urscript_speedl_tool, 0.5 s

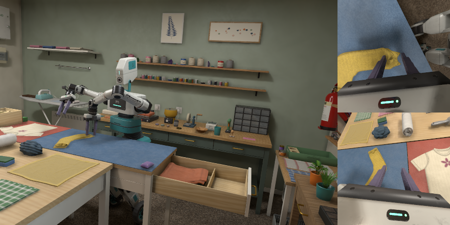R -829 397 1878, -8 73 -67, -88 26 39, 56. L -601 562 1907, -6 100 -5, 69 7 72, 56. Base. Camera 724, 1 17 98, 100 -8 0

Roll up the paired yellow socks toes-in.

speedl(in_tool([0.000, 0.000, 0.000, 0.00, 0.00, 0.00]), a=5) # right
rq_move(144) # right
speedl(in_tool([-0.001, 0.000, -0.009, 0.00, -0.01, 0.01]), a=5) # left
rq_move(144) # left
set_base([0.000, 0.000, 0.000])
